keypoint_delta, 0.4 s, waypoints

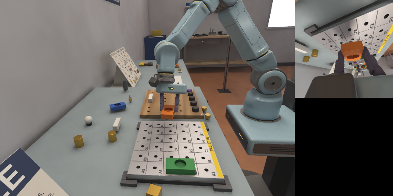R 45 280 577, -10 93 -36, 97 0 -26, 39. Base. Camera 359, -2 38 92, 100 5 0

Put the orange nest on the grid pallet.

R537527451519498482507498502 B500500500
